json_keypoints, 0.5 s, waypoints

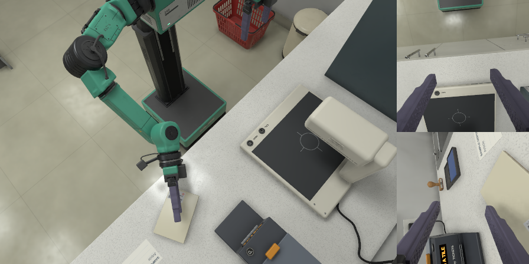R 619 -515 996, 72 -55 -41, -34 23 -91, 67. L 438 -4 1194, 0 0 -100, 0 100 0, 80. Camera 751 -511 1777, -31 25 -92, 71 70 -5
{"right": {"points": [532.0, -448.4, 1045.7, 633.7, -524.9, 1036.1, 604.3, -504.6, 956.7]}, "left": {"points": [438.7, -4.6, 1313.9, 438.4, 45.5, 1193.9, 438.5, -54.5, 1193.8]}}

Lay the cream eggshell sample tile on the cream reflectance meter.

{"right": {"points": [531.1, -447.7, 1044.3, 630.5, -527.2, 1035.0, 602.4, -505.5, 955.6]}, "left": {"points": [438.2, -4.8, 1313.9, 438.0, 45.2, 1193.9, 438.1, -54.8, 1193.9]}}
